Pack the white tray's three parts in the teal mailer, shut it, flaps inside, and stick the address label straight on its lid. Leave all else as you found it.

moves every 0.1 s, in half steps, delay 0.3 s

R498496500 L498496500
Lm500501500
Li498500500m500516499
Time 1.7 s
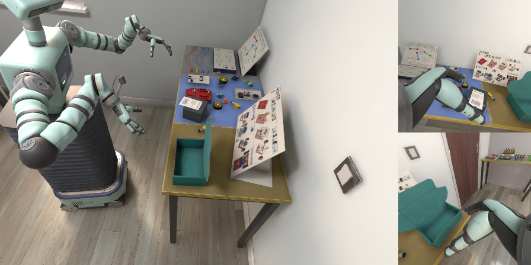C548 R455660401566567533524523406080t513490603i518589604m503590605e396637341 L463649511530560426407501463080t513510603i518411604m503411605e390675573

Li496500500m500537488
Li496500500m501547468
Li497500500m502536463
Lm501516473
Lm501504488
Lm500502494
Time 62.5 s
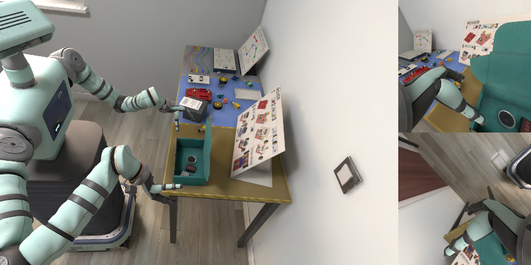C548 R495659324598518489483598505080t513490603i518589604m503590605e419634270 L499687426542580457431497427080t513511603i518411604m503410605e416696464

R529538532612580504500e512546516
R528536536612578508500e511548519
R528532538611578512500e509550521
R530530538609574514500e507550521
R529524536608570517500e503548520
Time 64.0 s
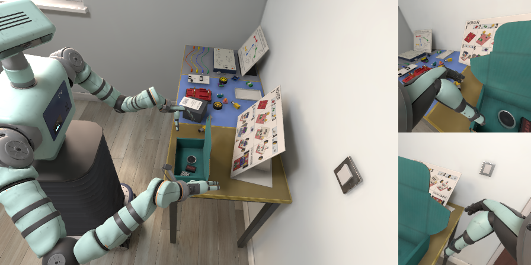C548 R519683347528578556596476484080t513490603i518589604m503590605e424669284 L499687426542580457431497427080t513511603i518411604m503410605e416696464

R506502499525514506500e499512508
R502500500512506502500
R500496502504502499500
R498496502
hold
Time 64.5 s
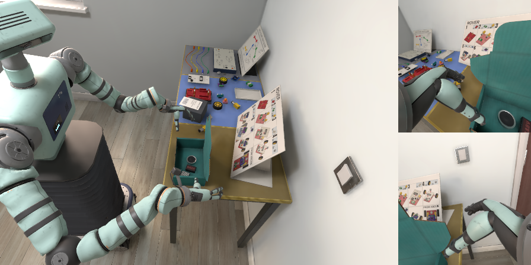C548 R523684347535554576591499459080t513490603i518589604m503590605e423674287 L499687426542580457431497427080t513511603i518411604m503410605e416696464

R496496503500500500500
Rt500502501i500498501m500498500 L499496504t500498501i500502501m500502500
Rt500507501i500493501m500492500 L500492516497504496500t500492501i500507501m500508500
Rt500511501i500489501m500488500 L503486534493508495500t500488501i500512501m500512500
Rt500513500i500488500m500488500 L508482553489514492500t500488501i500512500m500512500
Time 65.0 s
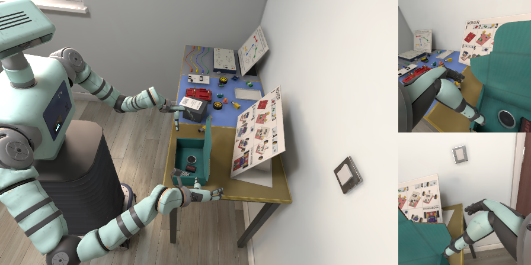C548 R523684347536553577591500458080t513490603i518589604m503590605e423675287 L499687426542580457431497427080t513511603i518411604m503411605e416696464

Rt500512500i500489500m500488500 L516478566484518488500i500511500m500512500
R496494503t500512500i500489500m500488500 L530480564482522486500t500494499i500511500m500512500
Rt500513500i500488500m500488500 L542484553482524484500t500497498i500512500m500512500
Rt500513500i500489500m500488500 L556490534482524484500t500493499i500511500m500512500
Rt500505500i500495500m500495500 L567498517482522484500t500490500m500510500
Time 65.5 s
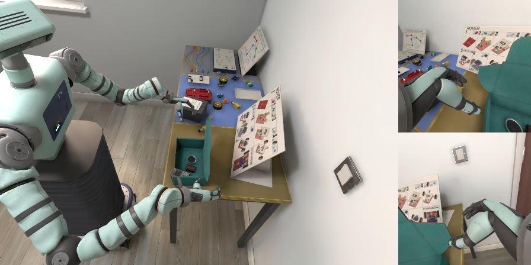C548 R523684347536553577591500458058t513504604i518574605m503575605e423675287 L501684436542574447424496435059t513497606i518426605m503425605e413695476

R498496500t500507499i500495499m500497499 L565504503484520486500t500488500i500506500m500505500
Rt500499500i500498500m500498500 L556508494488514490500t500489500i500504500m500503500
Rt500503500i500496500m500495500 L539506492491510491500t500499500m500502500
Rt500506499i500496500m500498500 L523502493t500496499i500506499m500504499
Rt502520495i500487497m500494498 L510500497498502498500t500497500i500501500m500501500
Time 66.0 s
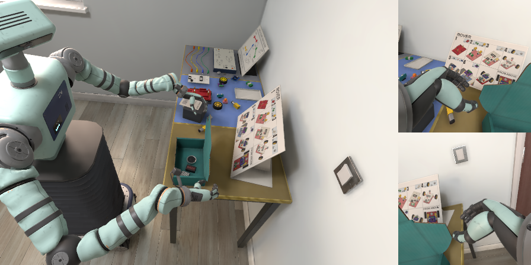C548 R523684347536553577591500458029t513519604i518560605m504561605e422675287 L518683444537557426411499455031t513485605i518441606m503441605e415689486

Rt500499500i500499500m500499500 Li500502500m500501500
Rt500507499i500495499m500496500 Lt500499500i500498500m500499500
Rt499492502i500506501m500501501 Lt500499500m500499500
Ri500504501
hold
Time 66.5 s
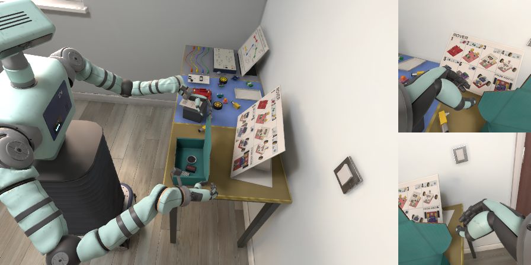C548 R523684347536553577591500458011t514530602i518551604m504556604e422675287 L523683443536553423409500458023t513480604i518445605m503444605e418687484

hold
hold
R496494501 L498496498
R496492501
R496494501 L498496498
hold
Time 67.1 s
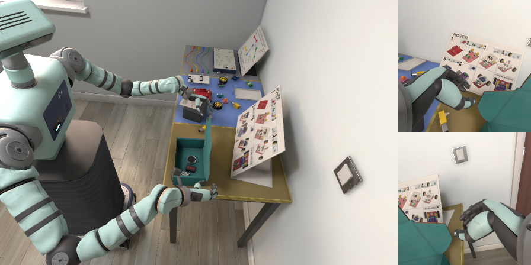C548 R523684347536553577591500458022t513522604i518557605m504557605e422675287 L523683443536553423409500458023t513479604i518443605m503443605e418687484

L498498500
hold
R499496508 L497498494
R499498522 L497496480
R501498534 L497496468
R502498540 L499498462
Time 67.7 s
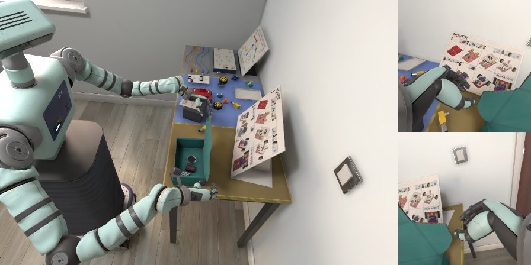C548 R523683347536553577591500458022t513522604i518557605m504557605e422674287 L523684442536553423409500458023t513479604i518443605m503443605e419687484

R501500538 L499498462
R501498532 L498498470
R499496522 L497496478
hold
hold
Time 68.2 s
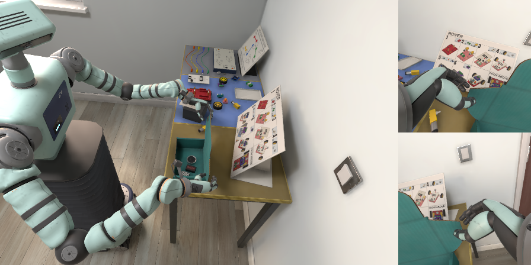C548 R523683356536553577591500458022t513522604i518557605m504557605e425677293 L524684434536553423409500458023t513479604i518443605m503443605e420688479

hold
R498498500t500504500i500495500m500496500 Lt500496500i500504500m500504500
Rm500495500 Lt500495500
Rt500504500i500494500m500495500 Lt500495500i500504500m500505500
Rt500504500i500494500m500495500 Lt500496500i500504500m500505500
Ri500494500m500495500 Lt500496500i500504500m500505500
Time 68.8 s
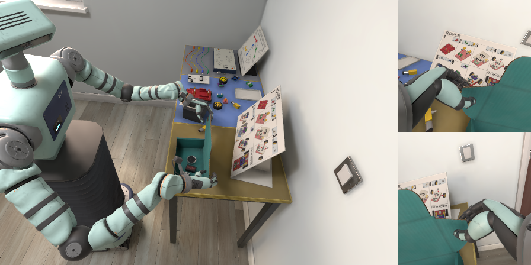C548 R524683359536553577591500458021t513523604i518556606m504556605e426678295 L524684431536553423409500458021t513478604i518444605m503444605e421688477

Rt500503500i500494500m500495500 Lt500496500i500504500m500505500
Rt500504500i500494500m500495500 Lt500496500i500505500m500505500
Ri500494499m500495500 Lt500496500i500505500m500505500
Rt500504500i500496499m500499500 Lt500495500i500505500m500501500
Rt500503499i500497499m500499499 Lt499500500i500505500
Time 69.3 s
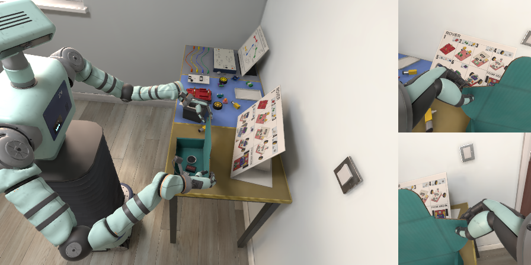C548 R524684359536553577591500458006t513528604i518547606m504548605e426678295 L524684431536553423409500458008t513471604i518450605m503451605e421688477

Rt501507497i499496498m500498498 Lt500496498i500502499m500503498
Rt501510496i499493497m500496497 Lt501492497i500504498m500505498
Rm500496498 Lt501488496i499504497m500505498
hold
R494496501500504500500 L494498499500498500500i499504498m501505498
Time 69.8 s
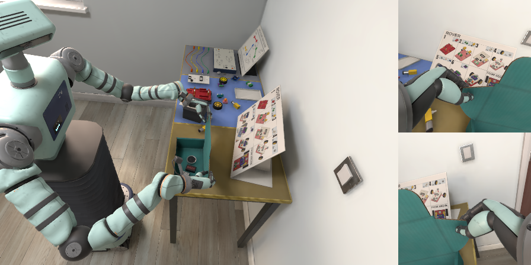C548 R523684359536553577591500458001t513530605i518543606m503546606e426678295 L524684431536553423409500458003t513470605i518456606m503453606e421688477

R486496504498510500500 L488498498500492500500i500505498
R480496505498514500500 L482498499500486500500m501506498
R477496507500518500500 L477498495500482500500
R477498509500518500500e491524522 L477496493500480500500
R481498511500518500500e495522521 L481498493500482500500
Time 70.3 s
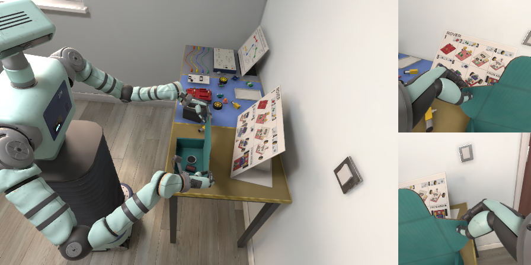C548 R523684359538553575589500455000t512531604i518542605m503546605e425680295 L523684431538553424410500456000t513467604i517456605m504453606e420690476

R484498512502518500500e496524529 L482498490500482500500
R484496514502520500500 L482498486500480500500
R484496516500522500500t503507498m501494498 L481496483500478500500t503493498m500508496e489514463
R483498519500520500500 L483498482498480498500e493508477
R483498521500520500500 L483498482498480498500e498504484
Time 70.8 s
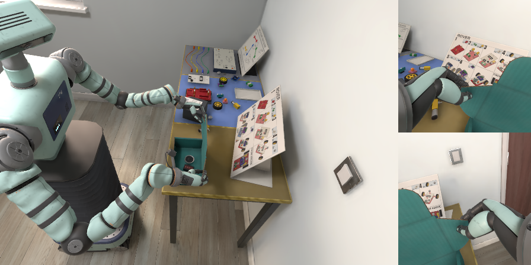C548 R518684360550553568580500440000t511533603i518542605m503546605e422687300 L518684430550553432419500441000t512466604i518456605m504453606e415696469

R483498525500522500500 L483498478500480500500e499502482
R485500524500522500500 L483500478500478500500e503502479
R485500524500520500500 L485500480500480500500t502492497i499507497m500503498e504500483
R485500522500520500500 L485500480500482500500e506498485
R485502524500520500500t504506499i499491497m500494497 L483502478500480500500e506498483
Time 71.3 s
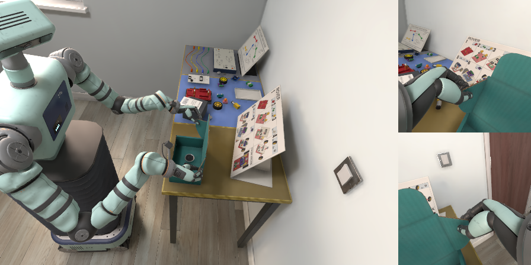C548 R514683362562553558568500427000t511534603i518543606m504546606e420694312 L514684427562553442432500427000t513466604i518455605m504455605e412698463

R484506527500518500500 L481504479500482500500e503500479
R483508525500516500500 L481508479498484502500e496504472
R483512521500514500500 L481510479498486502500t499492497i500508497
R480516517500512500500t502508497m500498499 L481514481500490502500
R480518513500508502500 L480518485500494500500
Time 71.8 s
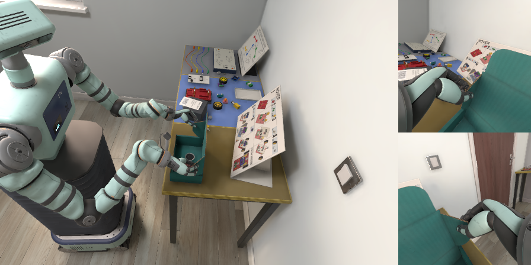C548 R511684367572553544552500415000t512533603i518544606m504545605e419698325 L511684423573552456448501415001t515467604i517453605m504455605e413699458

R481520511500504502500 L480520489500498500500
R481524509t500509497m499500500 L480524491500500502500
R482526505 L481526493
R484528504500500502500 L483528494
R486526504 L485524496
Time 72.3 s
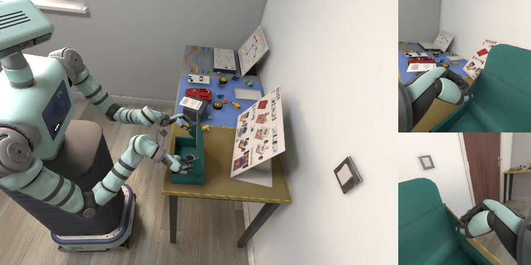C548 R505688371577553536542500409000t515531604i518544606m504543604e414701332 L505688420578552465458501409001t514467604i518452606m504455605e408701453

R486524504e488504488 L487522496
R488522504 L490522497
R490522503t499508497m501499499 L490520497
R490520503 L492518497t499492497m500502499e494504511
R492516503 L493516497e497502510
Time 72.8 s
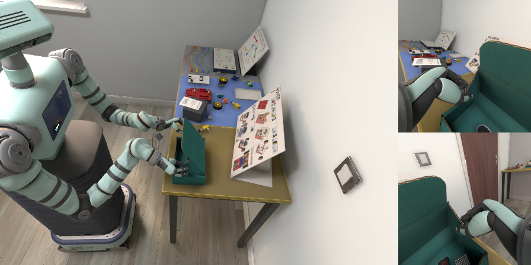C548 R500694371577553535541500409000t514531604i518545606m503543604e409704330 L500695419578552465458501409001t514467604i518452606m504456604e403704454

R496510503 L496508499
hold
hold
R498500502t500507498i499491497 L497500496500496500500
R496500503t500503499i500496499 L497498496500488500500t499493498m500501500
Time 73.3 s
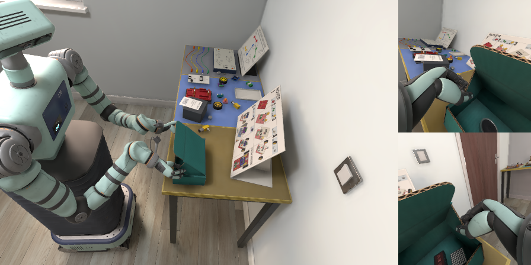C548 R498698371577553535541500409000t514531604i518545606m504543604e407705329 L499699419577552465458501409000t514467604i518452606m503456604e401705456

R494500503t500499500i500501500m500501500 L497498494500484502500t499495499i499508498m500500501
R494500501t500499500 L497498494500484502500i499507498
R494500501t500498500i500502500m500502500 L497498496500488500500t500496498
R492498503t500498500i500505501m500503500 L500498498500492500500
R480498503t500496500i500506500m500506501 L500498498t500496499
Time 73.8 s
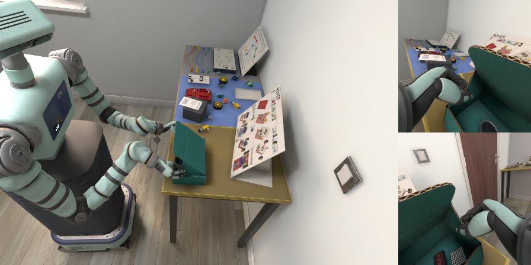C548 R498699371577553535541500409001t514531604i518545606m504543604e406705329 L498699419579552469464501407000t513467604i518452605m503456604e400705451

R464498501t499490500i500515498m500512501 L498498498500498500500i500506498
R455498498500498500500t499485500i500520496m500516501e470508488 Lt500496499
R456496490503494504500t499482500i499525492m500517501e473506478 Li500506498
R475494467507488507500t500481500i500521497m500519501
R497492450512482510500t500481500i500514501m500519500
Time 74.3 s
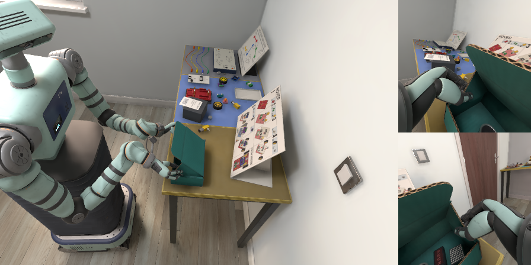C548 R493699371577553535542500409013t514525604i518552608m504550604e402706329 L499699419582553477472500404000t513467604i518453605m503456605e400705447

R510490442516476514500t500482499i501512503m500520500
R516490443518474516500t500486499i500509502m500517500e507478424
R524490456516474516500e522470430
R534490471516474516500i500503499
R544492485518472516500
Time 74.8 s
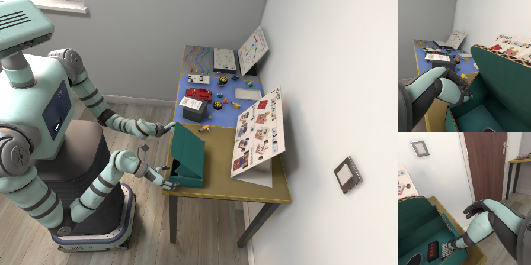C548 R489698362566556550553512416070t513497605i518582604m504579606e398706316 L498699419582553477472500404000t513468604i518455605m503455605e401705446

R550494497518472516500
R553496502516474516500
R557496506516474516500
R558496508518474516500
R558498508518474516500
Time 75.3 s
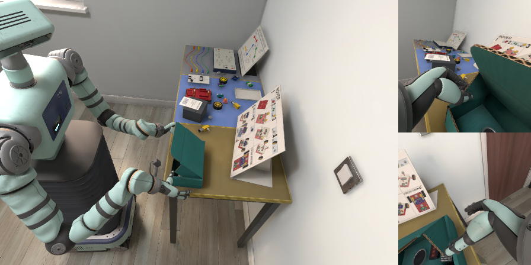C548 R498696355544554571568532434080t513490603i518588604m504589606e407697302 L498699419582553477472500404000t513468604i518455605m503455605e400705447

R556500512516474516500
R553500521516474516500
R543502534516474516500
R533504548516474516500
R521504560514476514500
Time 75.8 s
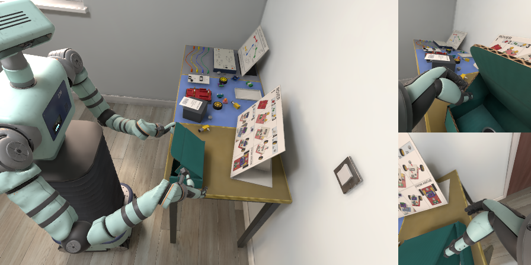C548 R514696358513544589575554462080t513489603i518589604m504589606e424686302 L498699419582553477472500404000t513468604i518455605m503455605e400705446

R510504567512480510500
R502506566511484508500
R496506559509486509500
R492504544505490505500
R488504526503494504500
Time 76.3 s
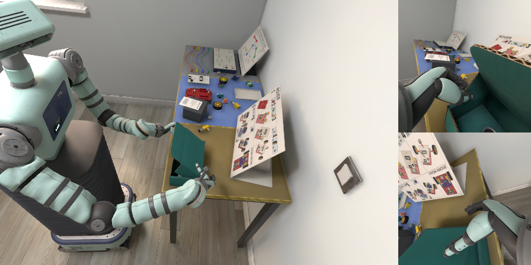C548 R522697372486530594572568489080t513489603i518589604m504589606e438677315 L498699419582553477472500404000t513468604i518455605m503455605e400705446

R484504512
R483504507
R488502502
hold
hold
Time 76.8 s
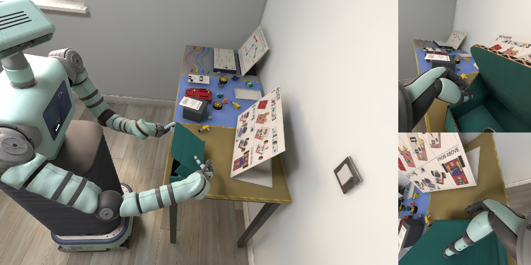C548 R519699382476524594569572499080t513489603i518589604m504589606e441677322 L498699419582553477472500404000t513468604i518455605m503455605e400705446

hold
hold
hold
Lt501496499m500501499
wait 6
Lt500498499i500502499
Lt500501500i500499500m500499500
hold
Lt500502500i500498500m500498500
Lt500502500i500498500m500497500
Lt500504500i500496500m500496500
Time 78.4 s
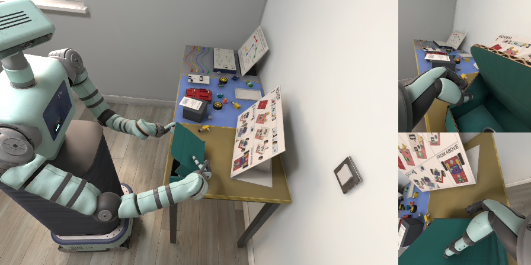C548 R518700382477524594569572499080t513489603i518589604m504589606e440678321 L498699419582553477472500404001t513469604i518454605m503455605e400705446

Lt500507500i500492500m500491500
hold
Rt499500500
hold
Li499499500
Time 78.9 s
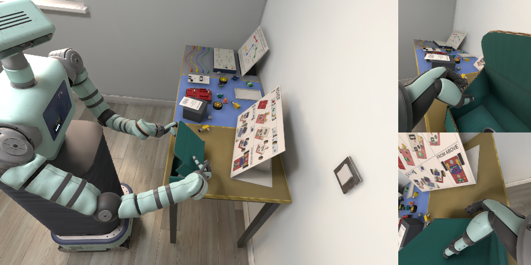C548 R518700382476524594569572499080t513489603i518589604m504589606e440678321 L498699419582553477472500404013t513474604i518448605m503448605e400705446

hold
Rt498501500 L488498502
L470498504
L456496506e471512510
L448496505502502500500e467512513
L453490499508504497500e472510514
